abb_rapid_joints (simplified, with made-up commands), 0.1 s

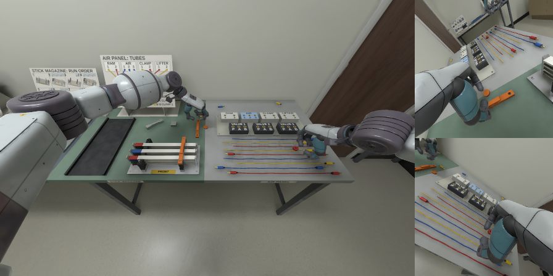R joints 101 91 -91 133 52 -55 54, 549 -402 970, -1 0 -100, 100 1 -1, 11, tips 24 36 133, 26 80 135, 9 54 92. L joints 103 29 -93 65 120 -60 -65, 834 60 894, -1 -1 -100, 0 100 -1, 14, tips 24 -34 133, 26 -82 135, 9 -55 93. Torso joints 474. Base. Head 0 48. Camera 199 -1 1434, 67 0 -74, 0 -100 0
T_ROB_R: MoveAbsJ [101.3,90.9,-90.6,132.6,52.2,-55.2,53.6], v10, fine, tool0;
T_ROB_R: g_MoveTo 10.8;
T_ROB_R: Set_thumb [24.5,35.9,132.9];
T_ROB_R: Set_index [26.2,80.2,135.0];
T_ROB_R: Set_middle [8.9,54.0,92.4];
T_ROB_L: MoveAbsJ [103.3,28.9,-92.6,65.3,119.6,-59.9,-65.2], v10, fine, tool0;
T_ROB_L: g_MoveTo 14.0;
T_ROB_L: Set_thumb [24.2,-34.0,133.4];
T_ROB_L: Set_index [25.7,-82.3,135.4];
T_ROB_L: Set_middle [8.7,-54.5,92.6];
Set_torso [474.5];
Set_base [0.0,0.0,0.0];
Set_head [-0.1,47.9];

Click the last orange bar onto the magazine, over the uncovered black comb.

T_ROB_R: MoveAbsJ [101.2,91.0,-90.7,132.7,52.1,-55.1,53.7], v20, fine, tool0;
T_ROB_R: g_MoveTo 11.2;
T_ROB_R: Set_thumb [24.5,35.8,132.8];
T_ROB_R: Set_index [26.2,80.3,135.0];
T_ROB_R: Set_middle [8.9,54.0,92.5];
T_ROB_L: MoveAbsJ [101.9,28.0,-92.7,63.6,119.0,-58.8,-66.6], v150, fine, tool0;
T_ROB_L: g_MoveTo 13.8;
T_ROB_L: Set_thumb [24.0,-33.4,133.6];
T_ROB_L: Set_index [25.7,-82.8,135.3];
T_ROB_L: Set_middle [8.8,-53.9,93.2];
Set_torso [475.3];
Set_head [0.0,47.8];
